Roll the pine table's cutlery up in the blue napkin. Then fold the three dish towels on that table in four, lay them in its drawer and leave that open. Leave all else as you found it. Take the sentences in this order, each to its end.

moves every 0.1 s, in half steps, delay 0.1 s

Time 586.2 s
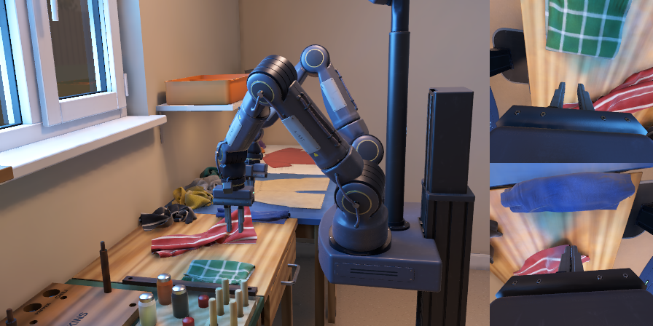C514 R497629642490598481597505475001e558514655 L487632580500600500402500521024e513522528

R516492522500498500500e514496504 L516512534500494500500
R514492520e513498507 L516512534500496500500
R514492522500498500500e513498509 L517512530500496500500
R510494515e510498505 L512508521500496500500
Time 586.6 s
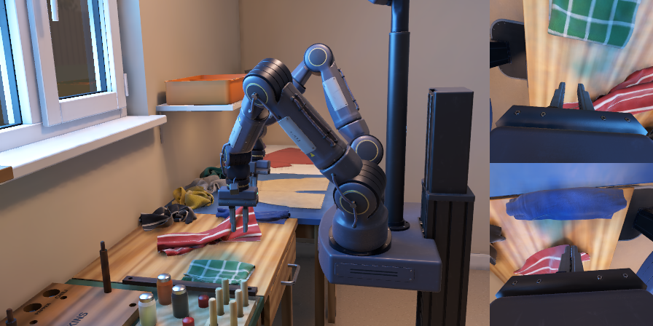C514 R500627647490598481597505477001e561514657 L491635588500600500402500518024e511523535

R507496509e504500502 L507504513
L504502504
hold
L502498500
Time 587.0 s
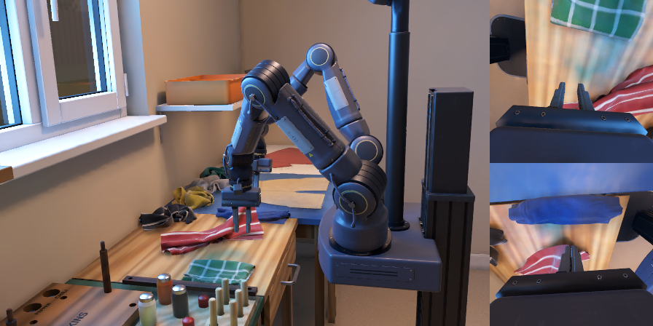C514 R501627649490598481597505477001e562513657 L492636591500600500401500516024e510524536

hold
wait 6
L507500509500496500500
L514500520500492500500
R502498498 L521502532500490500500
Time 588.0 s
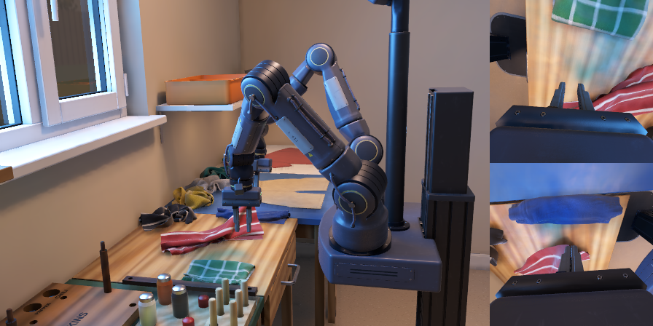C514 R501627649490598481597505477001e562513657 L493636593500600500401500514024e511524538

L524506539500488500500
L525512543500488500500
L525514545500488500500
L525518543502488500500
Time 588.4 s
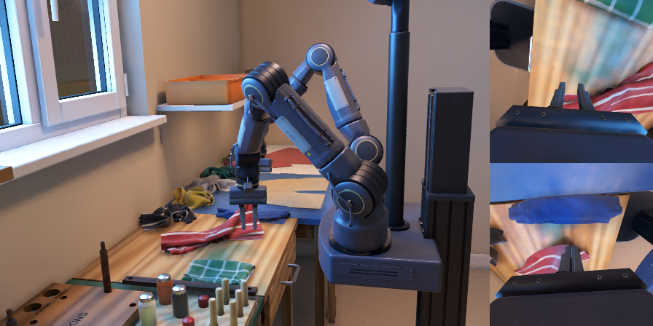C514 R501626649490598481597505477001e562513657 L498638602500600499400500505024e511525547

L524520541502490500500
L524522541500492500500
L522524539500494500500
L517530532500494500500
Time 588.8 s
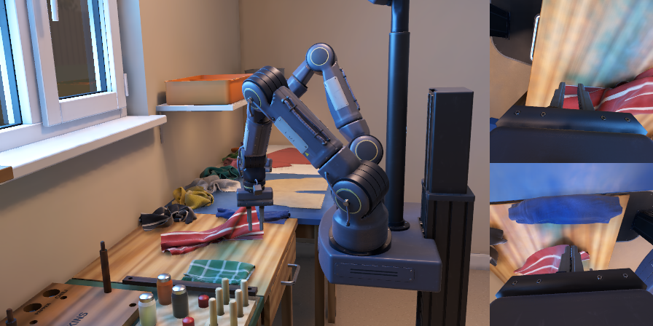C514 R501626649490598481597505477001e562513657 L503643611500600500400500498024e511529557

L515536526
L508534515
L504526504502500500500
L500514498
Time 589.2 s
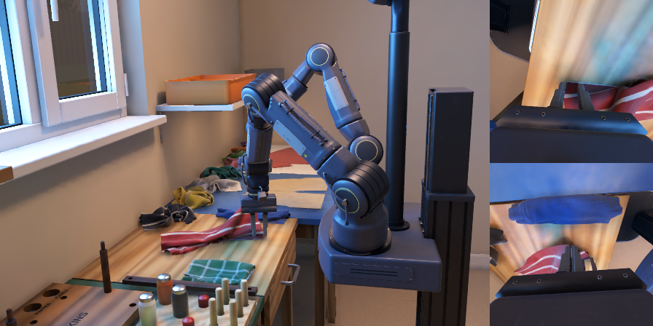C514 R501626649490598481597505477001e562513657 L505651615500600500400500497024e510533564

hold
hold
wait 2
L502500498
L502504498
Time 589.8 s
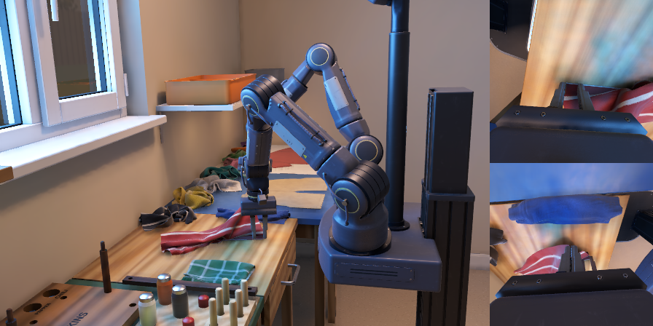C514 R501626649490598481597505477001e562513657 L505651615500600500400500497024e510533564

hold
L502504498500500500496
hold
L502504498500500500490
hold
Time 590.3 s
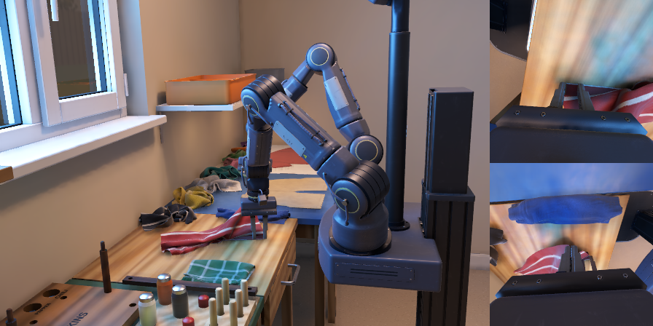C514 R501626649490598481597505477001e562513657 L505652615500600500400500496015e510533564

hold
hold
L502504498500500498497
hold
R500498498 L504502498
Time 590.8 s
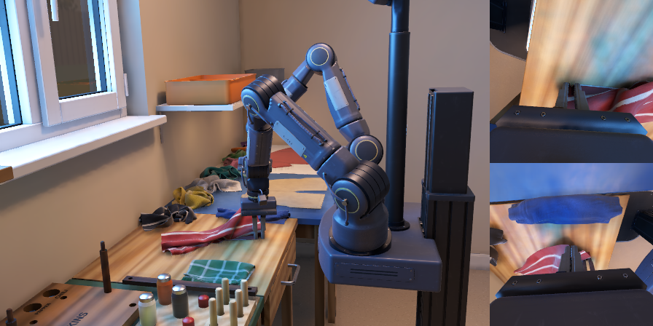C514 R501626649490598481597505477001e562513657 L504651615500600500400500496011e510533564

hold
L502504498500500500494
L502504498500500500494
hold
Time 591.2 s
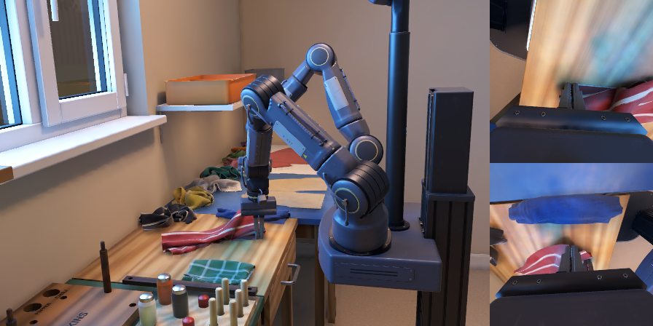C514 R501626649490598481597505477001e562513657 L504651615500600500400500496003e510533564

hold
hold
hold
hold
hold
hold
L502502498
hold
hold
L504504498
hold
hold
hold
hold
hold
L502502496
hold
L502504498
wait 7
L502502498
hold
L502504498
hold
hold
hold
hold
hold
L502502498
hold
L502504498
hold
hold
hold
hold
hold
L502502498
hold
L502504498
hold
hold
hold
hold
hold
L502502498
hold
hold
R502496498500500502500 L501488494500504500500
R504494498502500502500 L497472490500506502500
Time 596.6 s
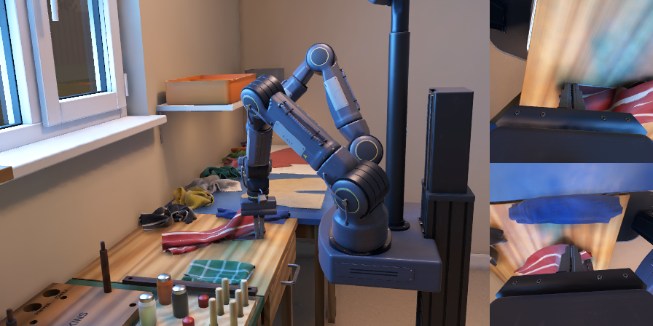C514 R501626649490598481597505477001e562513657 L505651615500600500400500497003e510533563

R504488496504502502500 L491454487500510504500
R503482494504502502500 L488440483502512504500
R503480494506502505500 L486436480501512506500
R501478494506502505500 L484432478501512506500
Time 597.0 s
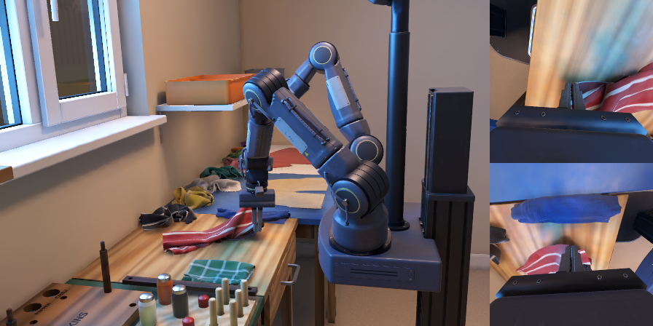C514 R501624649488598483597508476001e566512656 L502641612497600501400497504003e513526555

R501474494506502505500 L480436478501510508500
R497470494508502505500 L478440478501508508500
R495466491510502505500 L477438475501508508500
R491462491508502505500 L475440473501508510500
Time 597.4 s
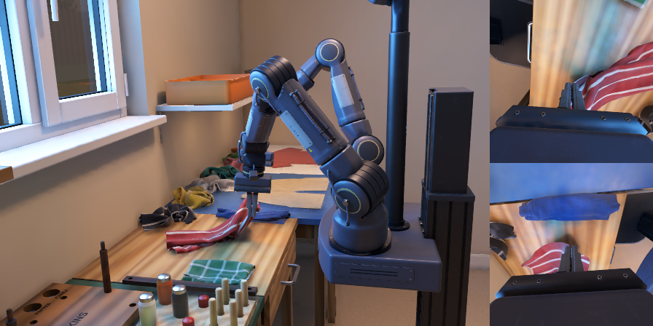C514 R501618648484598489596513475001e571509654 L498627607491600502401491512003e518519544

R489460491508502505500 L473442475501508510500
R489460491509502507500 L472444477501508510500
R495476493 L483468486
L496490496
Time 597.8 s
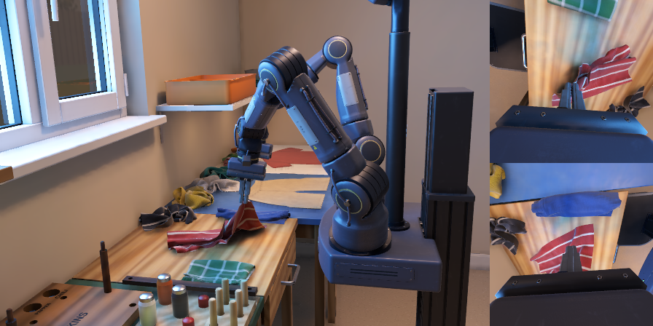C514 R498610646480598495595518475000e575508652 L492615602485599504403484517003e522516537

hold
R502498498
hold
hold
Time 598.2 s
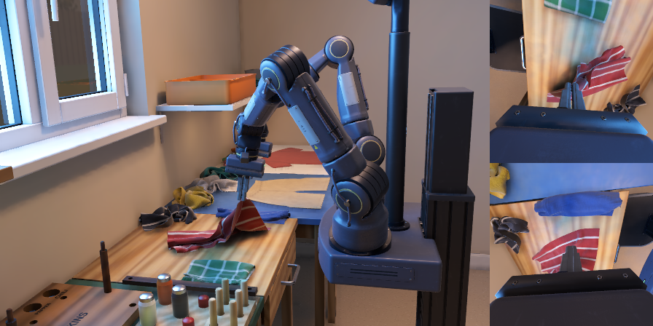C514 R498610646480598495595518475000e575508652 L492615602485599504403484517003e522516537

hold
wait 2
R507510495500500500510
R513522491500500498513
R522536486500498496500
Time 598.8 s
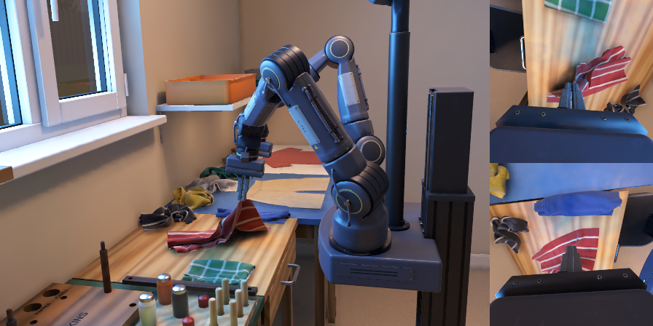C514 R499611645480598495595518475000e574508652 L492615602485599504403484517003e522516537

R526546483501498494520
R528552481501498492500
R526552481501498492505
R524552481503498492500
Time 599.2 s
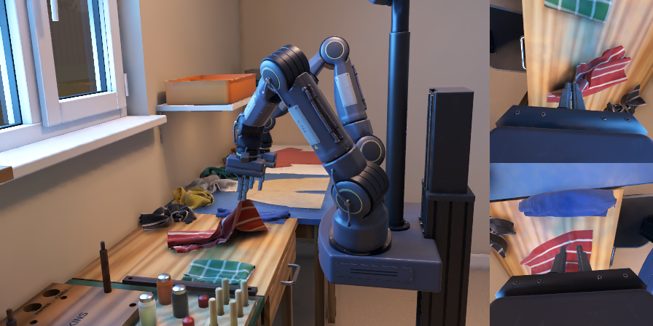C514 R504622642485599495596513476024e568509651 L492615602485599504403484517003e522516537

R524554483503498492500
R522554482503500492500
R520554484503500490500
R520554484503500490500
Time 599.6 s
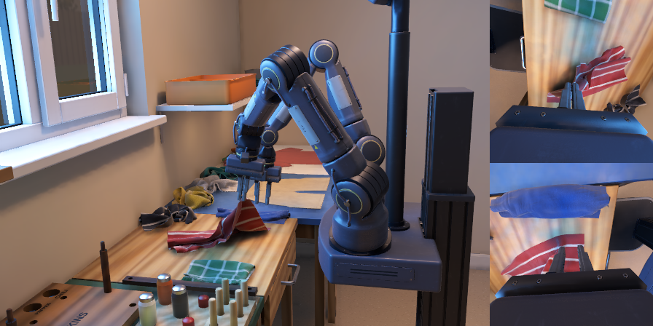C514 R509634638491600497597508477024e557512647 L492615602485599504403484517003e522516537

R520554486503500490500
R515544488505500490500
R509530491505500492500
R505514494
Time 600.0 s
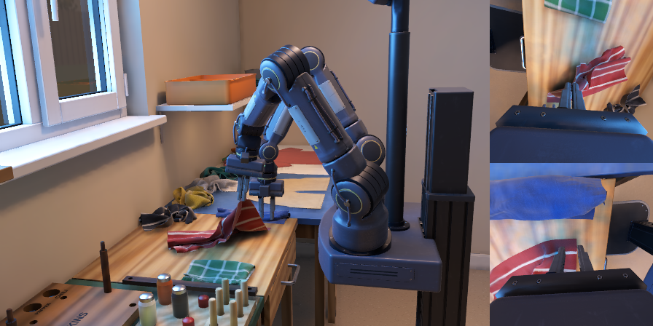C514 R512644635499600500597501478024e547516642 L492615602485599504403484517003e522516537

hold
hold
hold
R502504500
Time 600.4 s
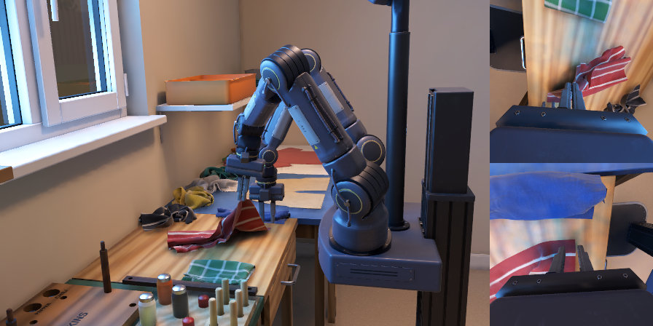C514 R512646635500600500597500478024e546517642 L492615602485599504403484517003e522516537

R502510500
R500516500500502500500
R500520502
R502520502498502500500
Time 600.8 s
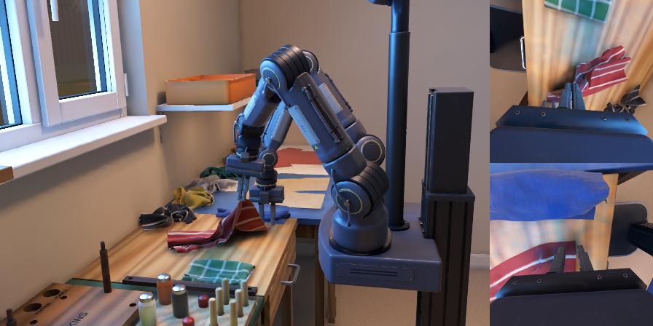C514 R512649635500600500597500477024e543519641 L492615602485599504403484517003e522516537

R502512500
R502506498500502500500
hold
hold
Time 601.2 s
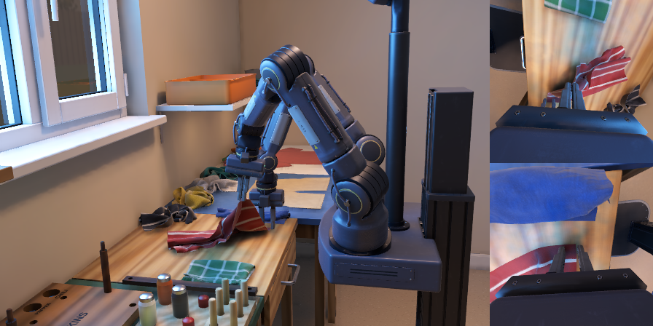C514 R512651635500600500597500476024e541520641 L492615602485599504403484517003e522516537

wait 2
R502500500
R502502500
R502504500
R500504500500500500496
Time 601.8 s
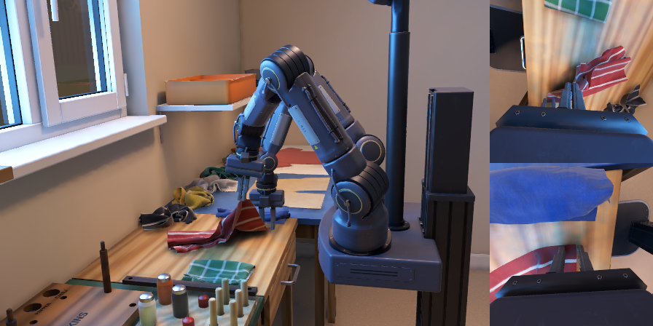C514 R512652635500600500597500475024e541520641 L492615602485599504403484517003e522516537

R502504500
R502504500500500500492
R502502500
hold
hold
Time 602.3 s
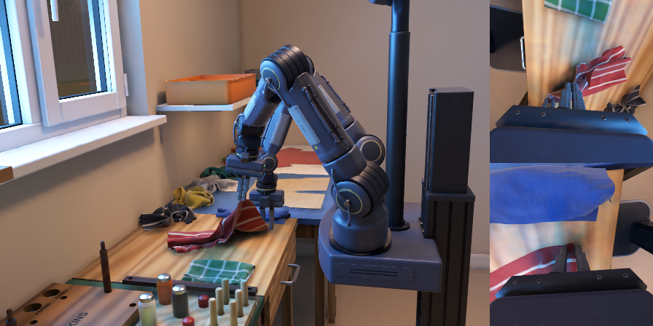C514 R512652635500600500597500476016e541520641 L492615602485599504403484517003e522516537

R504502498500500500494
hold
hold
hold
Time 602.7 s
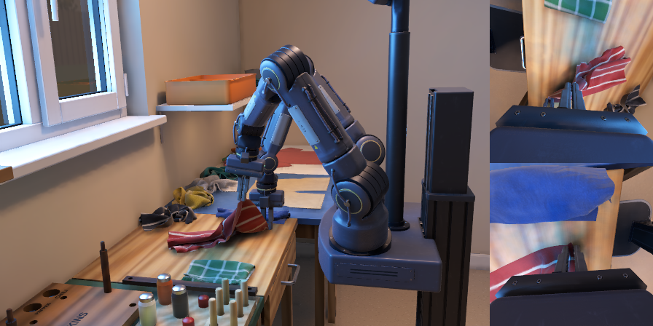C514 R512652635499600500597501476010e541520641 L492615602485599504403484517003e522516537

R504504500500500498495
R504504500500500498495
R504502498
hold
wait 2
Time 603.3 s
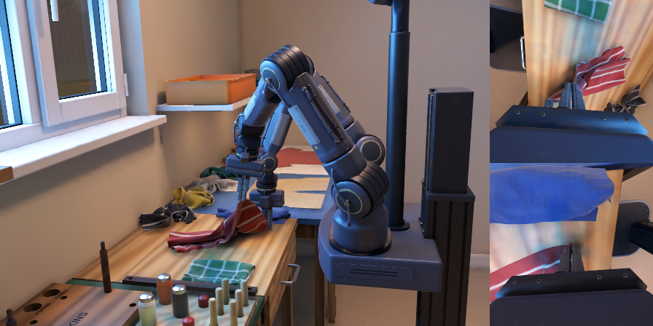C514 R512652635500600500597500476003e541520641 L492615602485599504403484517003e522516537

hold
hold
hold
R502504498
hold
hold
R502502500
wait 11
R502504498
hold
R504502498
hold
R502502500
hold
hold
hold
R502504498
hold
R502502500
hold
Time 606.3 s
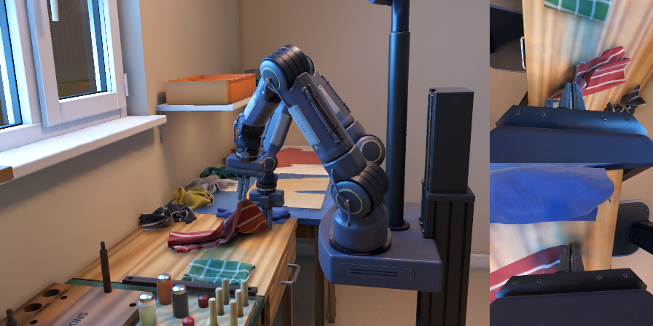C514 R512652635500600500597500476003e541520641 L492615602485599504403484517003e522516537

hold
hold
hold
hold
hold
R502504498
hold
R502502500
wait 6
R502504498
hold
hold
hold
R502488500500500502500
R500470502 L500498498
R496450504502500504500 L500496496500502500500
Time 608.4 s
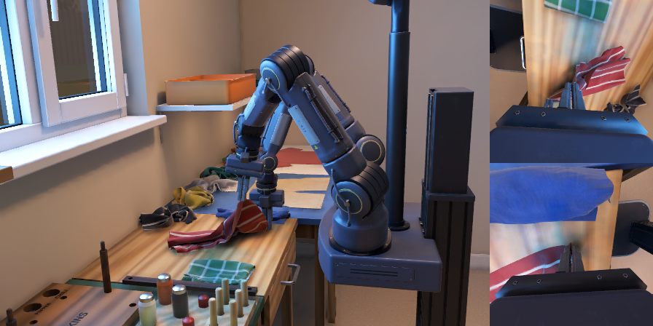C514 R512650635499600500597501475003e544518642 L491615602485599504403484517003e522516537

R494434503503500506500 L501494494500502502500
R492428503503500508500 L501494494
R489428505501500508500 L501492494500502502500
R485428504501500508500 L497490492502502502500
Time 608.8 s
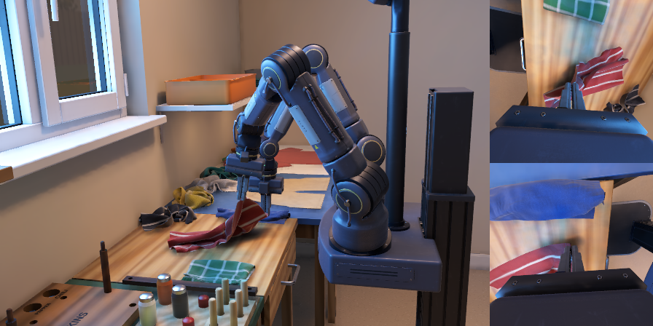C514 R510636636494600502597506476003e558511644 L491614601484599504403483518003e523515536

R483432504503500508500 L495486489502502502500
R479430504503500510500 L493480489500502504500
R475432505503500510500 L489474489499502506500
R475434505503500508500 L487468489501502506500
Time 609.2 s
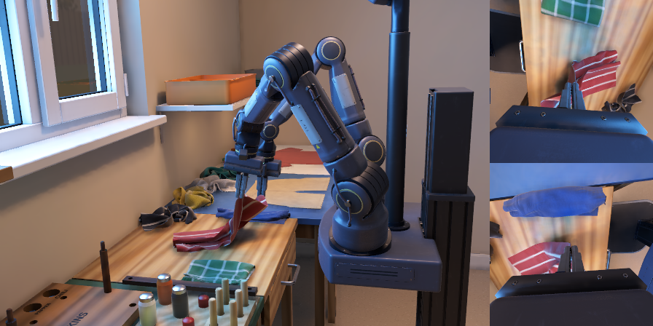C514 R506621638487599503596513476003e570508647 L490610599482598504404481520003e525514533

R471434505503500510500 L483462486501502506500
R471436507503500510500 L484458484501504506500
R469434507503500510500 L481456486501504506500
R469434505503500510500 L481456486501502508500
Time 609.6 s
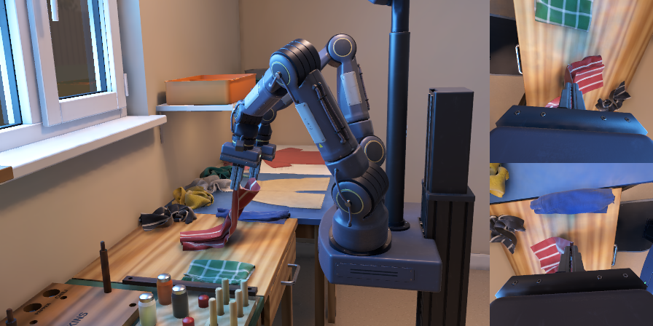C514 R499607639480598505595521476003e577507648 L486602596477597506405477522003e528512527

R471434507503500510500 L479452488501500508500
R473436505503500512500 L475448489501502508500
R471434505503500512500 L471444489501502510500
R472436503503500510500 L471440489503500512500
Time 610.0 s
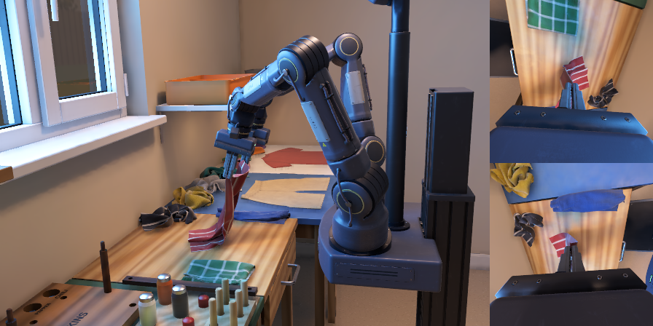C514 R493592641472596507593529476003e581506650 L480591594472596507407471523003e532510523

R470436501503500510500 L469438489503500510500
R468438500503500510500 L467436490503502510500
R468440502503500510500 L465438492501502508500
R467440504501500508500 L464438494501500508500
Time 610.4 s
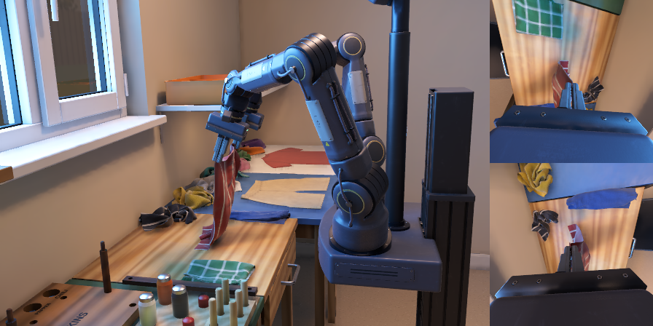C514 R486579641465593509590536477003e581506650 L473578592464593509410463523003e535510521

R465438506501500508500 L462438496501500506500
R463440508501500506500 L460442498501500506500
R461444508502500504500e474500481 L460444500
R467456504 L468456500500500504500
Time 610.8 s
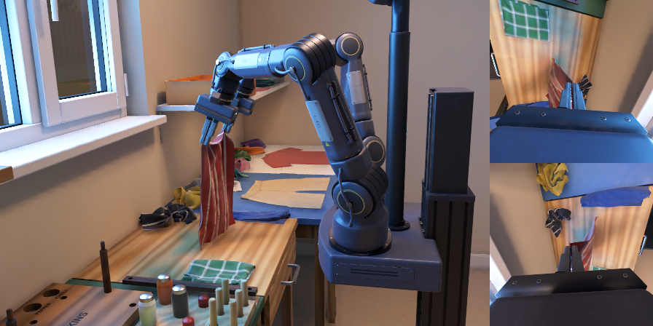C514 R477565643460591510588541477003e577506647 L464565591460591510412459523003e533510522

R478468502 L478468500
R492482503502500502500 L488482499
L498494500
R502498500
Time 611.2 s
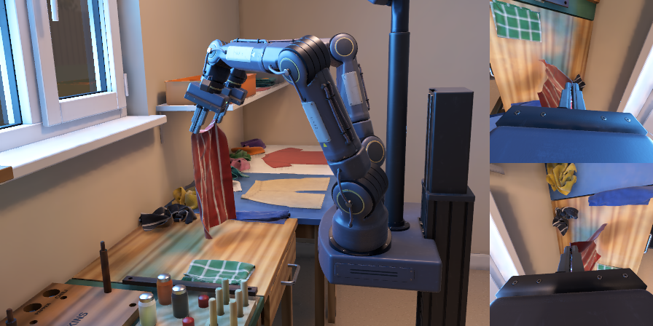C514 R473560644459591511588542478003e575507646 L460559591459591510412458523003e531511524

hold
hold
hold
hold
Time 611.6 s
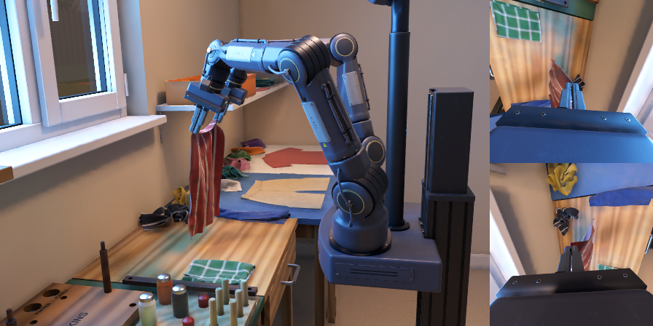C514 R473560644459591511588542478003e575507646 L460559592459591510412458523003e531511524

hold
hold
hold
hold
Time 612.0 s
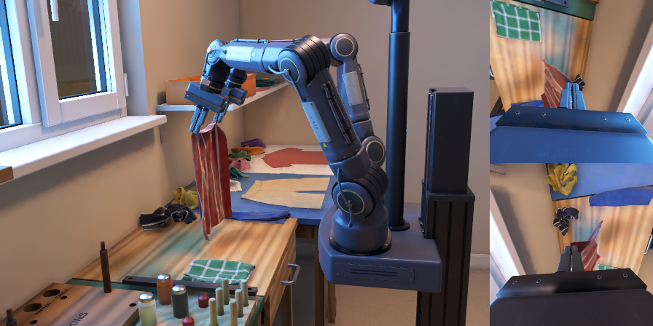C514 R473560644459591511588542478003e575507646 L460559592459591510412458523003e531511524

hold
hold
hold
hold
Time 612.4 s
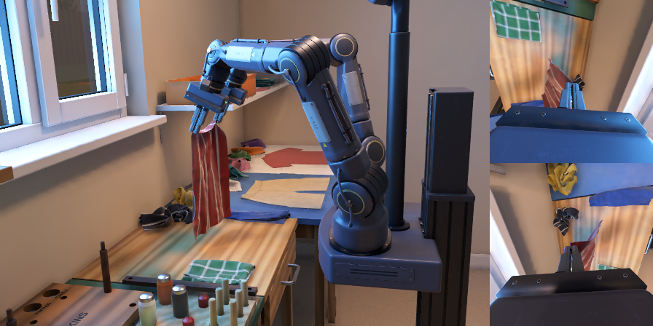C514 R473560644459591511588542478003e575507646 L460559592459591510412458523003e531511524

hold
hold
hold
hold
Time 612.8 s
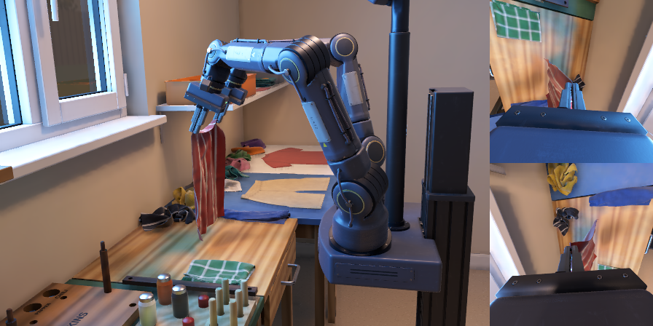C514 R473560644459591511588542478003e575507646 L460559592459591510412458523003e531511524

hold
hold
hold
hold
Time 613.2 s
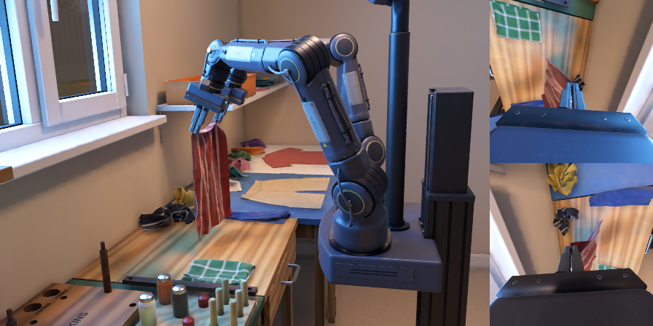C514 R473560644459591511588542478003e575507646 L460559592459591510412458523003e531511524

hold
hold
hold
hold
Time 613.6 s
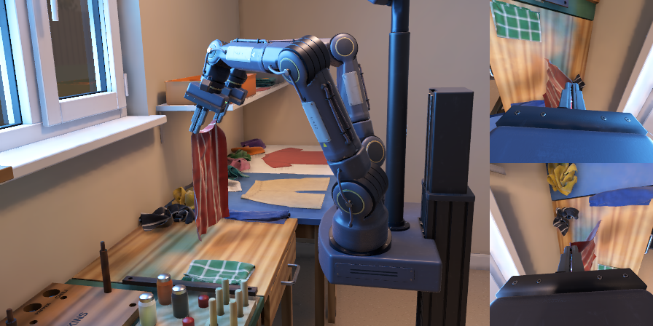C514 R473560644459591511588542478003e575507646 L460559592459591510412458523003e531511524

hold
R510504499498500500500 L510504499
R520510500498500498500 L518512498500500498500
R532518501498500496500 L530520497500498496500
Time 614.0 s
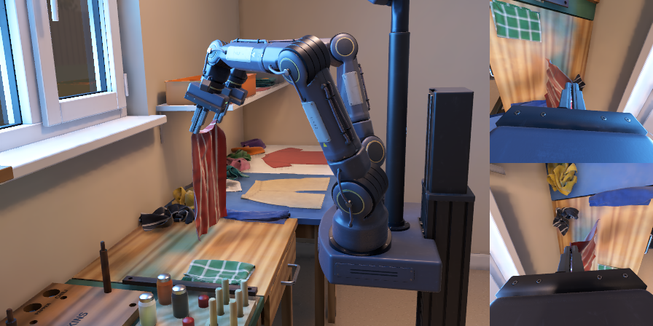C514 R474561644460591510588542478003e576506647 L461560592459591510412458523003e532511523

R538522502499500494500 L537526494501498494500
R540524498499500494500 L541526494499500494500
R543524497499500494500 L541526492499500494500
R543524493497500492500 L543524493499500492500
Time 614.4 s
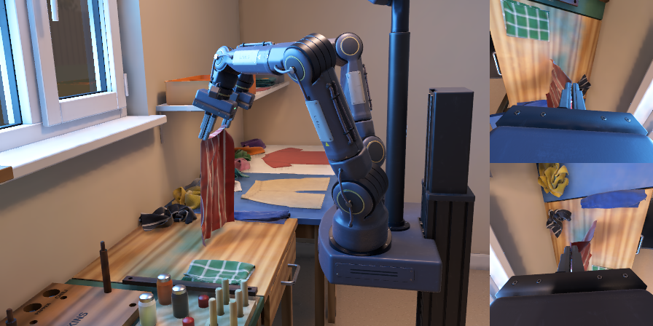C514 R482566644463593509590538477003e582506649 L468566591463593509410462522003e535510520

R543522493497500492500 L541524490499500492500
R543524491499500492500 L541524490497500492500
R541522490499500492500 L541522490497500492500
R543522491497500492500 L543522491499500492500
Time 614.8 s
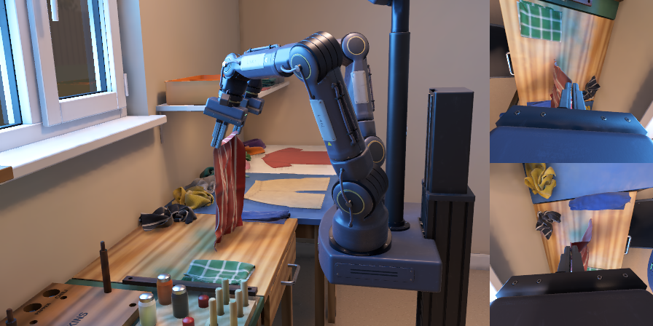C514 R491572642469595508592532477003e586506651 L477571589469595508408468523003e538509518

R543522491497500492500 L543522491499500490500
R543522491499500492500 L543522489497500490500
R541522490499500490500 L542522488497500492500
R542524488497500490500 L543524491497500492500
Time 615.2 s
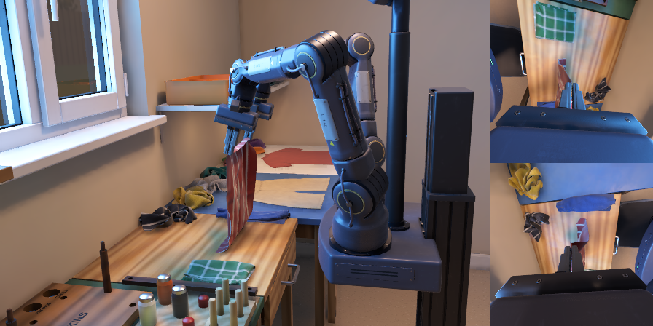C514 R500577640475597506594526476003e590507653 L486577586475597506406475523003e541508516

R542524488497500492500 L543524491499500492500
R543522491497500492500 L543524491499500490500
R543522491497500492500 L541524490497500490500
R543524491499500490500 L541524490497500492500
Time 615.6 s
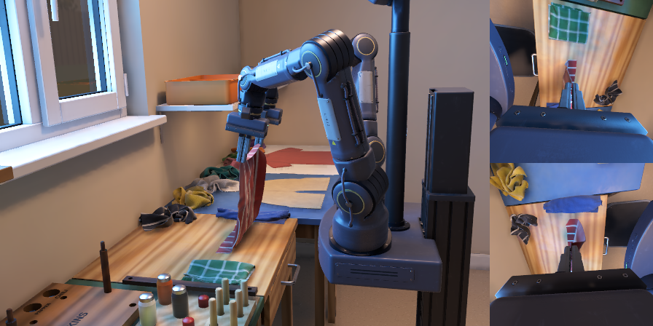C514 R509582638482598504595519476003e594508655 L495582585482598505405481523003e543508515

R541526490499500490500 L541524490499502492500
R541524490497500492500 L542524488499502492500
R541524490497500492500 L542526488497500490500
R541524490499500492500 L541524490497500490500
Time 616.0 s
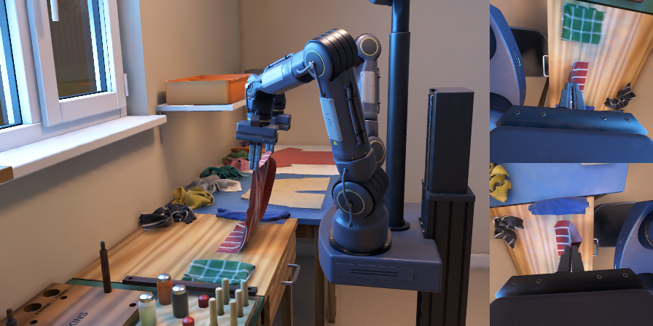C514 R517588636488599502596512475003e597508657 L504588582488599504404488524003e545508513

R539524490499500492500 L539524492497500492500
R533518492497498492500 L533518492499500494500
R525514493 L525514493
L515506496500500498500
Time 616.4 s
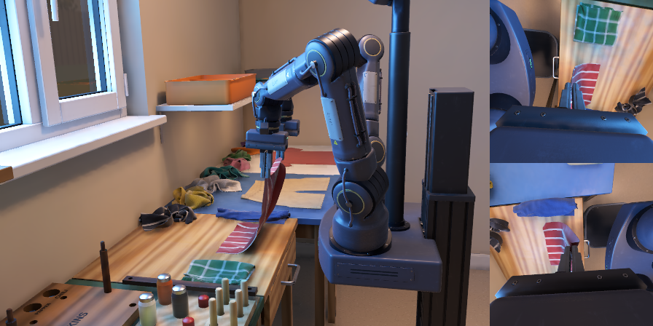C514 R525593634494600501597506476003e599509658 L511593581494600502403494524003e546508512

R506502499500500498500
hold
L500500500
hold
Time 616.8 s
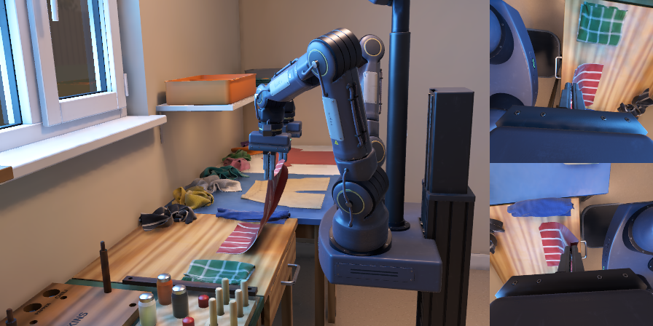C514 R526593634495600501597505476003e599509658 L512593581494600502403494524003e546508512

hold
hold
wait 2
R508506497 L510506497498500498500
R517516496500502498500 L519518496498500496500
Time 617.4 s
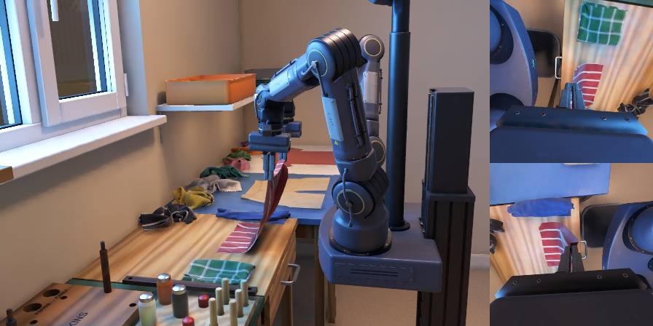C514 R526593634495600501597505476003e599509658 L512594581495600502403494524003e545508513

R526530497499502494500 L525530495499500494500
R531540495499500492500 L529538493497500492500
R529544495499500490500 L529544495497500490500
R525546497497500490500 L526548497497500488500
